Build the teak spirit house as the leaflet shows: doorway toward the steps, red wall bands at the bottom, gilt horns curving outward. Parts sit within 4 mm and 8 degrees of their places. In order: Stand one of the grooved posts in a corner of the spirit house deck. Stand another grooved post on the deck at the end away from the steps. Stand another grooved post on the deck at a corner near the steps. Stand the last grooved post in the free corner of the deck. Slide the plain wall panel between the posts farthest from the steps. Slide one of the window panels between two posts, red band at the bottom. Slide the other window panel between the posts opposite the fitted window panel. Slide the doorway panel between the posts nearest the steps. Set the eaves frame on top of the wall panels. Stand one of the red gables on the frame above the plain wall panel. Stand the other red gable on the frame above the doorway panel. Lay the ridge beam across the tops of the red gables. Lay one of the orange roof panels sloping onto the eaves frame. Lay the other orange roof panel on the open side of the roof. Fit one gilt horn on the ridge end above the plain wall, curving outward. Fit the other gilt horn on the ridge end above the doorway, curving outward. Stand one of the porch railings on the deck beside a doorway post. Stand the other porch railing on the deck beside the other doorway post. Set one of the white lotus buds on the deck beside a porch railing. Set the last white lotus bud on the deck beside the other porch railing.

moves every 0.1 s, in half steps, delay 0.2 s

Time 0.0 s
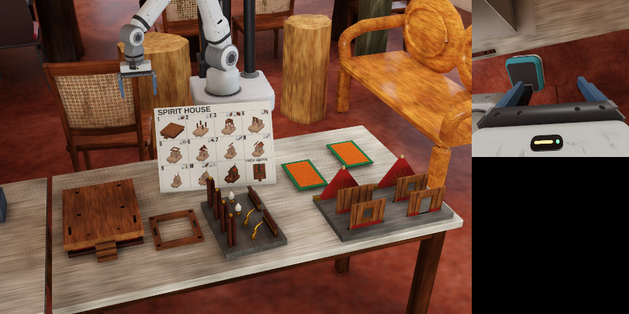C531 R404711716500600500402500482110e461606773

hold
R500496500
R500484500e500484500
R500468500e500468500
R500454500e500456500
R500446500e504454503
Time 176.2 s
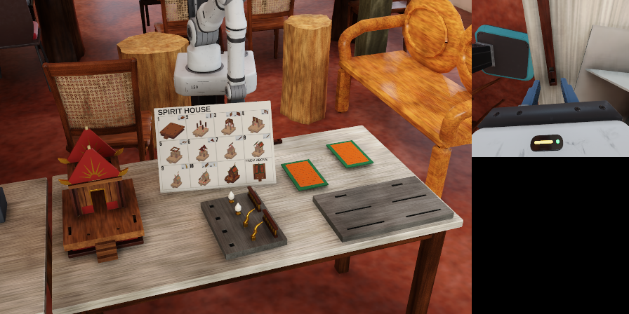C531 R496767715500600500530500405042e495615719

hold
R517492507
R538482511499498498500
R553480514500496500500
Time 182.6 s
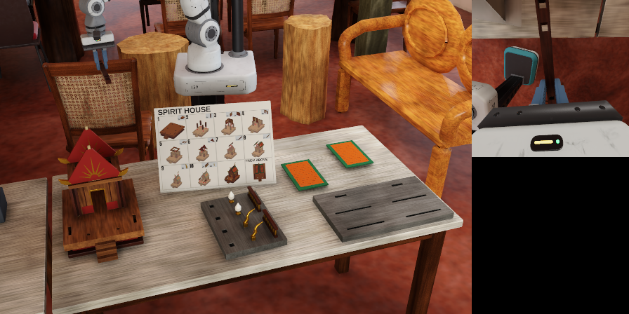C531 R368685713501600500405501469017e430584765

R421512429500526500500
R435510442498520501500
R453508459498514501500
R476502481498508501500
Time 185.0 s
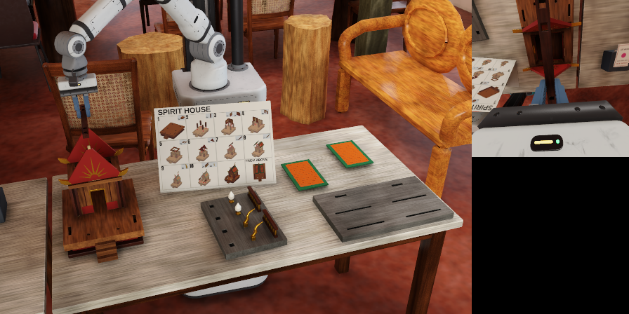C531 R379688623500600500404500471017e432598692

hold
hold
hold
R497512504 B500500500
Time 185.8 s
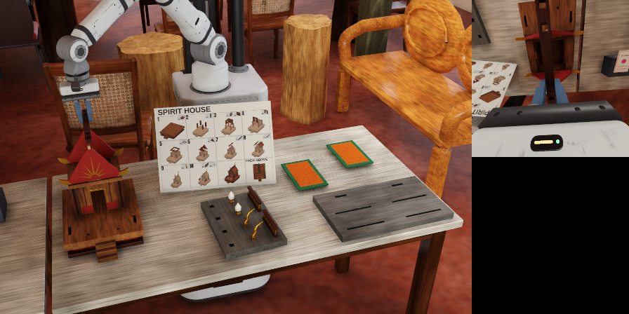C531 R378691623500600500404500472017e431599691

hold
hold
hold
hold
hold
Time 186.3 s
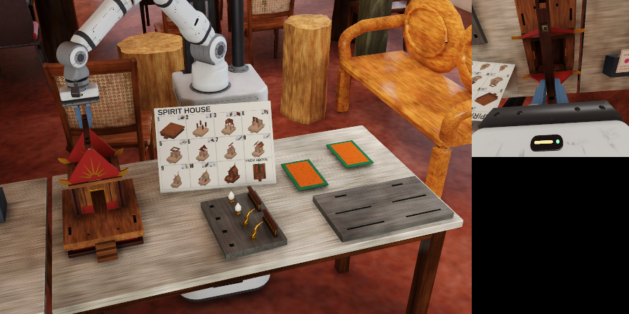C531 R378694623500600500404500472017e431599690

hold
R502508499
R501516497
R501518497
R499516498
R500518500
R500518500
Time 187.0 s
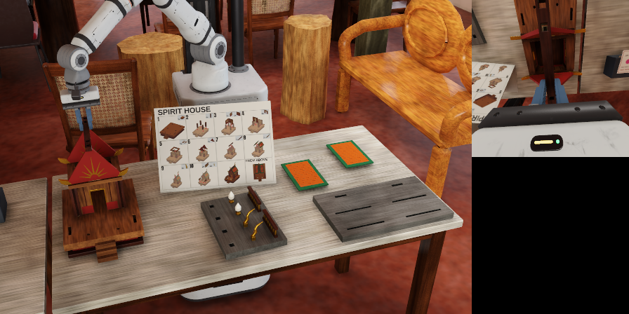C531 R378698623500600500404500472017e430600689

R500512500
hold
hold
R500504500500500500514
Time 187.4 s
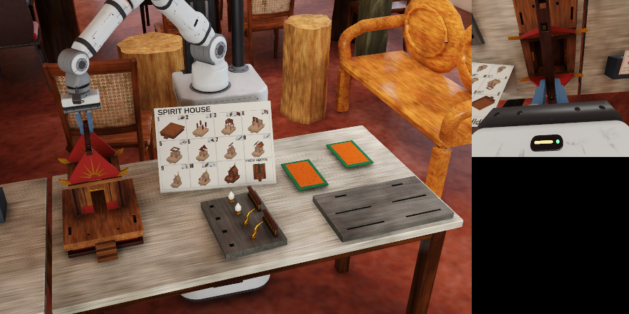C531 R378700623500600500404500472017e430601689

hold
hold
hold
hold
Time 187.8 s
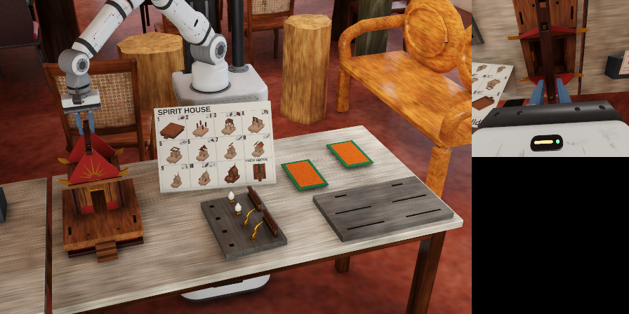C531 R378700623500600500404500472031e430601689

hold
hold
R500476500
R501454502
R507450501501498502500
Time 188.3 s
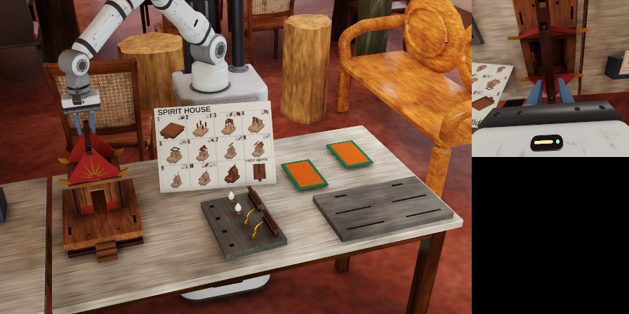C531 R378699623500600500404500472031e430601689

R518464499502494504500
R545480499503484510500
R572492502504476516500
R592502510507472521500
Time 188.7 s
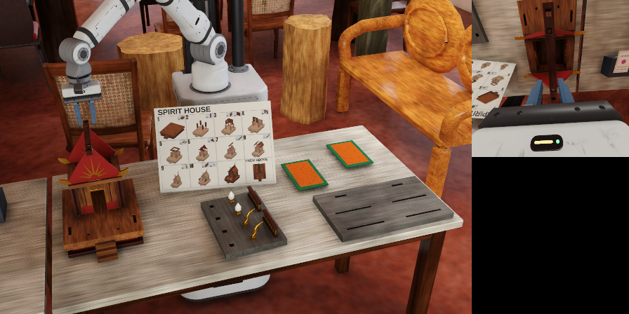C531 R382691622497600501406497467031e435596692

R599514515510470522500
R603528517510470522500
R604534519509470520500
R603536522509470520500
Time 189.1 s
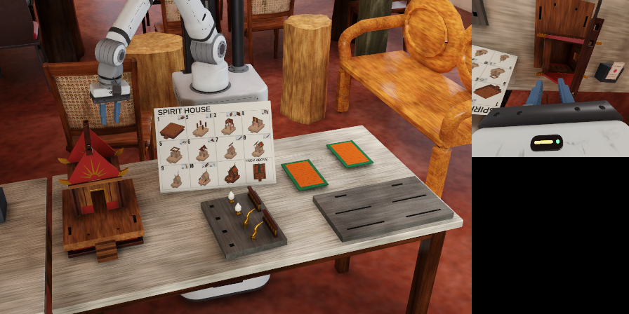C531 R402694625480598504416486448031e449589695

R603536522510472518500
R605534518507472517500
R605530514507470517500
R608526510505468518500
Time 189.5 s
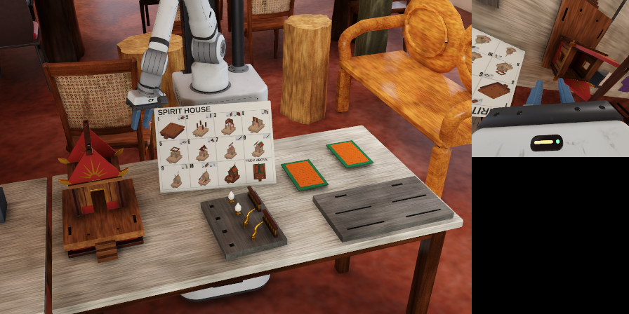C531 R424701629466594504432478430031e461586696

R608522506505468518500
R610518502502468517500
R611516499501468515500
R613514498500466516500
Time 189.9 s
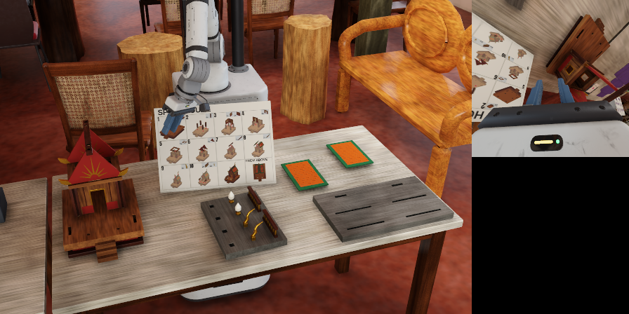C531 R446706630453588498453473416031e473586696

R613512498500466516500
R613510498498464517500
R612510501497464515500
R612512505497464515500
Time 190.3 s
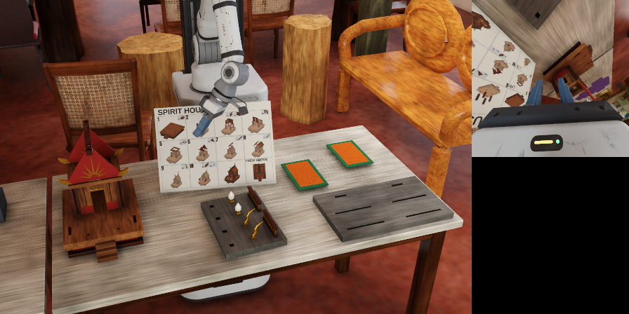C531 R470708629445582484479468408031e486588695

R612514510497464515500
R612518514497464515500
R612520517497464515500
R608524523497464515500
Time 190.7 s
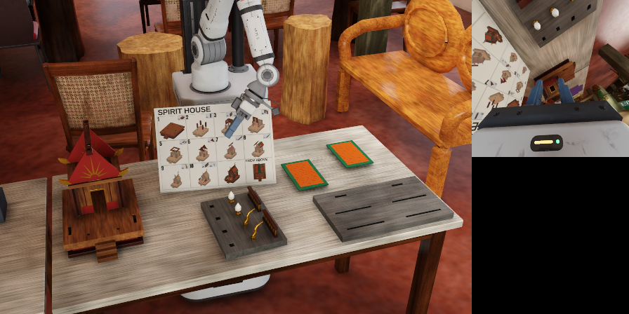C531 R494711631442574467508465407031e501591696

R607528529497464515500
R601532536497464515500
R600536542499462514540
R594540547499462514540
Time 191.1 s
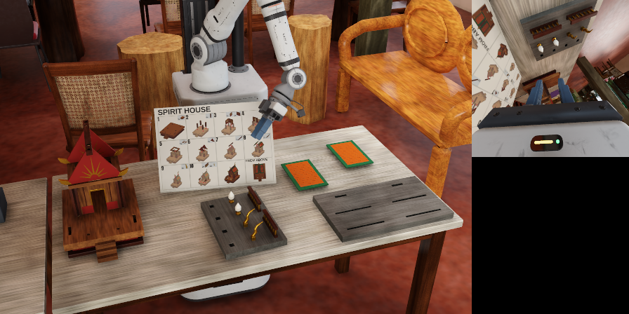C531 R519718638445566448539466415031e517597699

R588544553497464515540
R581548558497464515540
R576552561499462514540
R567556566500462516533
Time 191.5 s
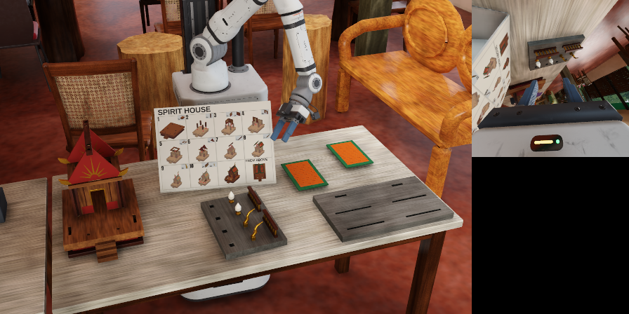C531 R538727649454559434564470429065e533605705

R560558570500464516500
R551562573500464516500
R543566575501464518500
R532568576501464518500
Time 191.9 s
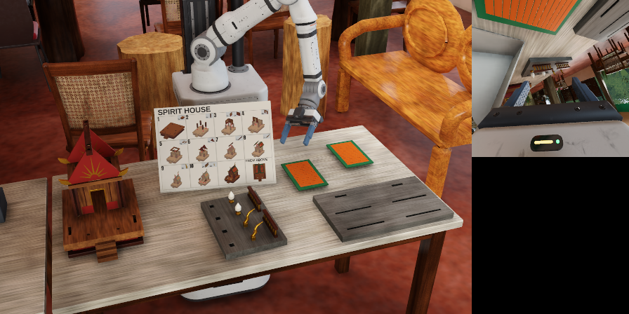C531 R550740664466553423584479449093e548616716

R523570576501466518500
R511570571503466519500
R503566564502470517500
R499558544502478512500
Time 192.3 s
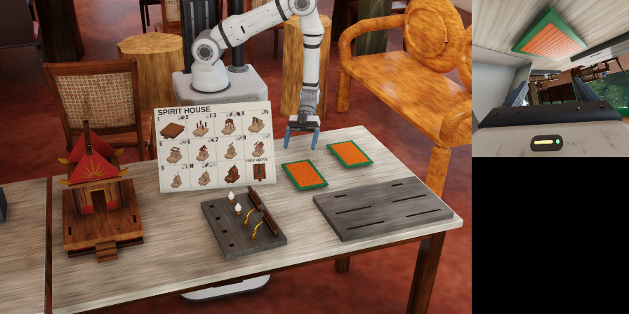C531 R554753678478550417595490469093e560630729

R499548523501488506500
R500530509501496502500
hold
hold
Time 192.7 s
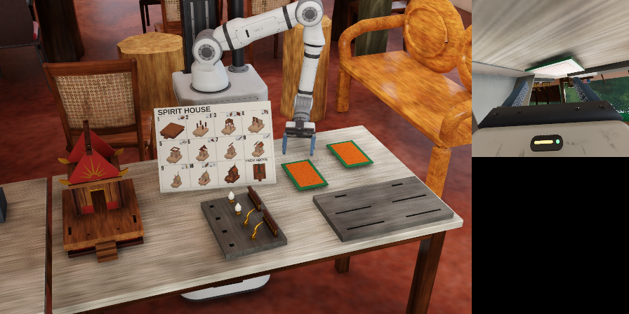C531 R554763684484550415598496479093e565640735

hold
hold
R501510493
R501520488
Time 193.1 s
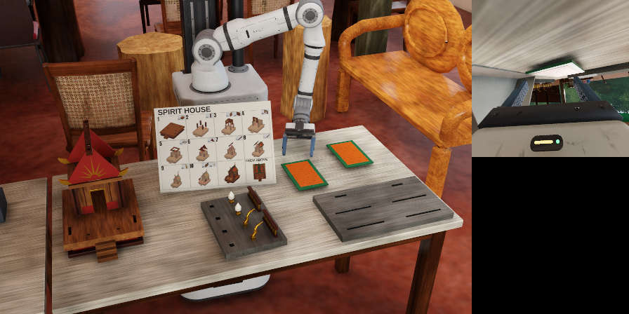C531 R554763684484550415598496479093e565640735

R501526488
R500524496
R500520500
R503516501
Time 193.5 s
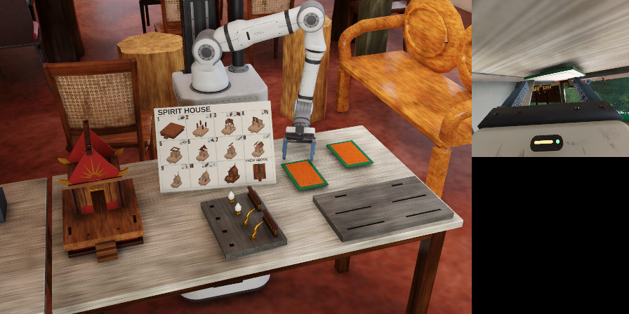C531 R554768682484550415598496479093e567645733

R504512500502496499500
R504508498503492501500
R499504494501484502500
R499502489500474500500
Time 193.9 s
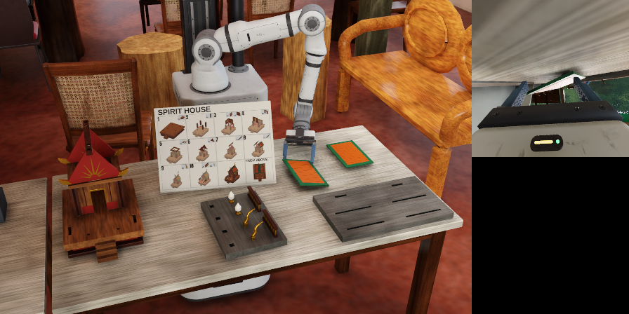C531 R555770682487550415598496483093e567647733

R500502487500470500500
R500502487500470500500
R500502487501470502500
R501500488501474502496
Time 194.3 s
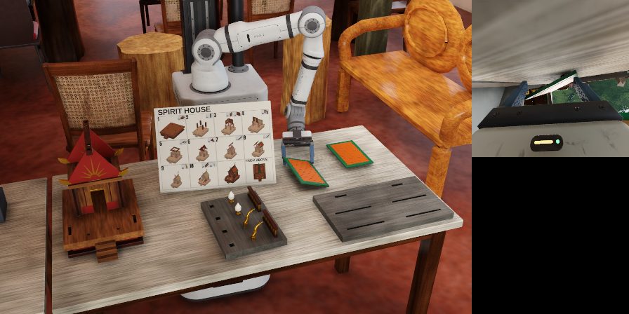C531 R555770680503550413600496501093e567649730

R502494495501484502500
R503488501500494500485
R506482503
R511478503500500500484
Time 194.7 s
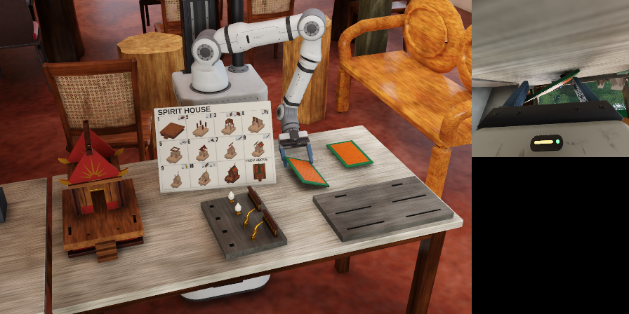C531 R555769679514550415599496514081e567649726

R514476504
R515476506500500500483
R513478507
R513478507500500500483
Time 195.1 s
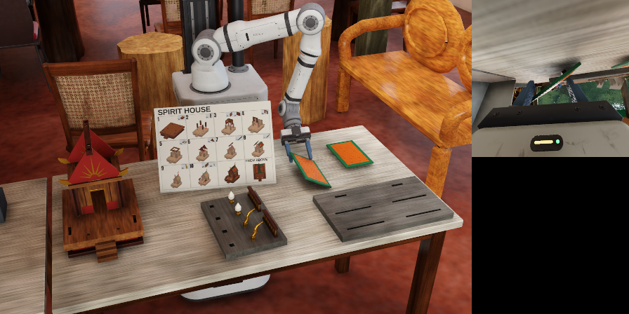C531 R558765680514550415599496514056e565643728

R513478507
R515478506500500500482
R515478506
R513480507501500502490
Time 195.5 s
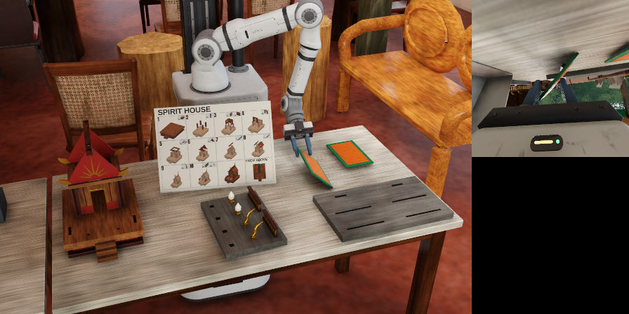C531 R561759681514550415599495514028e564638731

R512486505501500502490
R512490505
R506494503498500501497
R503496501
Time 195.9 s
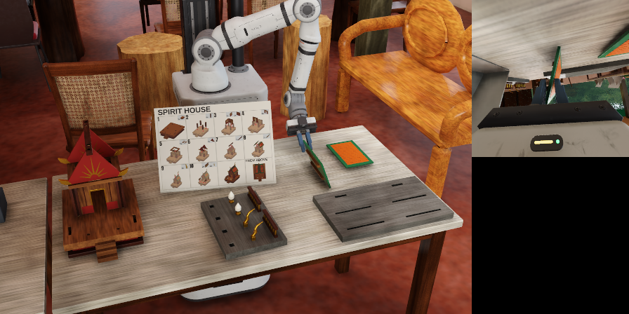C531 R564757683514551415599496514014e562634732

R500500500500500500500
R500500500500500500496
hold
hold
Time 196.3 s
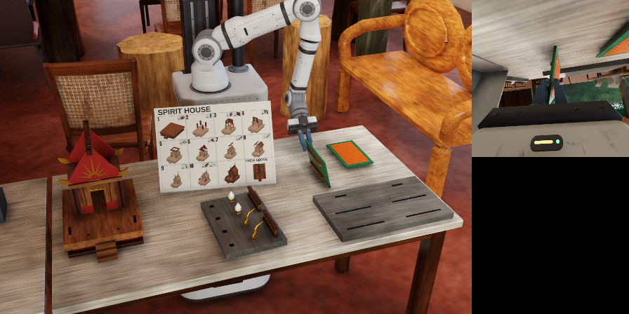C531 R564756683514550415599496514009e562634733

R499500507
R497500515
hold
hold
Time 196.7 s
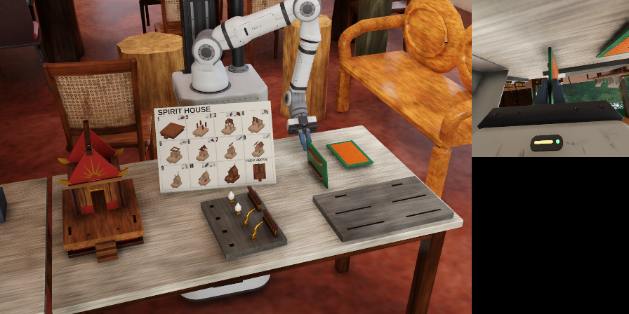C531 R563756685514550415599496514009e563634734

R500500500
R500500500500500500491
hold
hold
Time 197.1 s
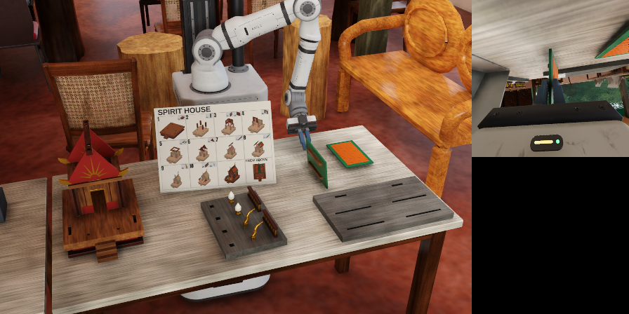C531 R563756685514550415599496514007e563634735

hold
R500500500
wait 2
R500500500500500500510
R500500500500500500504
R499500510
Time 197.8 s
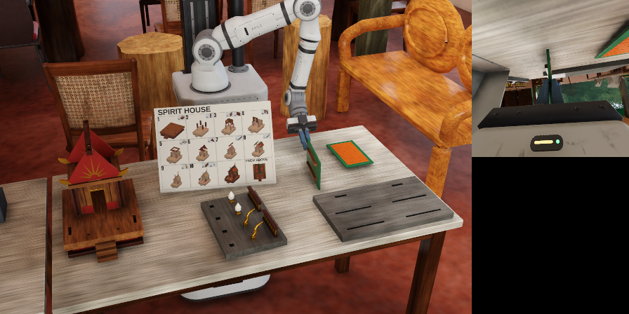C531 R563756685514550414599496514005e563634735

R497500524
R496500527
R497500515
hold
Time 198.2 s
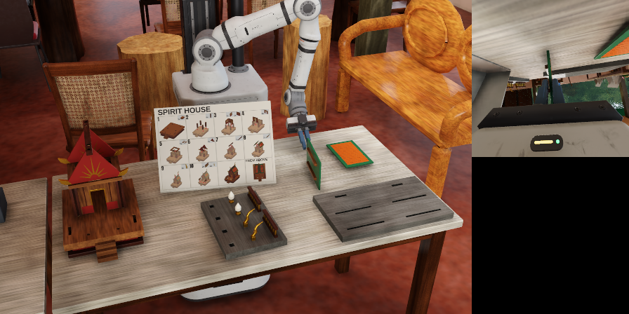C531 R563757688514550414599496514008e563634739

hold
R500500500502500499492
hold
R500498500
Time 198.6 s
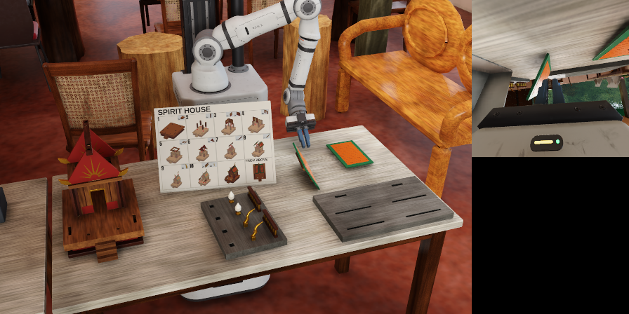C531 R563757689514550415599496514008e563634739

hold
hold
hold
hold
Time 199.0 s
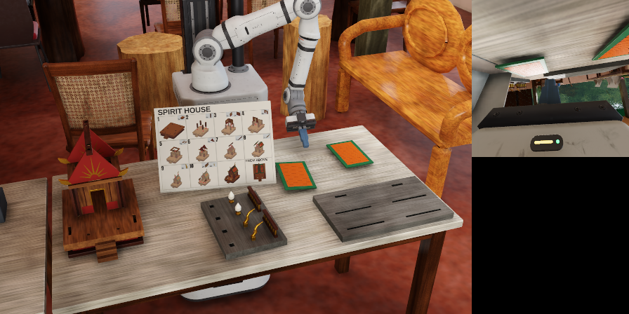C531 R563756689514551415599496514000e563634739

R494502497500508500540
R486502491500516500540
R476502486500524500540
R468502483498530501540
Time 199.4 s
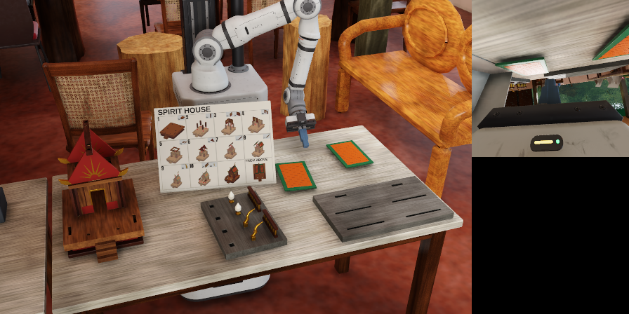C531 R562757688511550414599496510000e563634739

R464502481498534501540
R464504481500534500540
R464510481500534500540
R466518484500534500540
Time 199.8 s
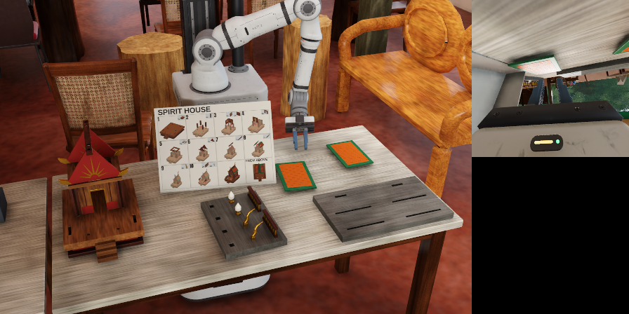C531 R555757685492550414599496489034e563635735

R473524487500528500540
R481524490500518500536
R490514494500510500500
hold
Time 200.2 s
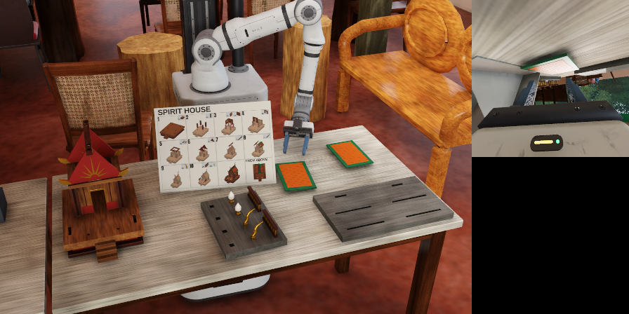C531 R549761682474550417595496468070e564639731

hold
R500500500
hold
hold
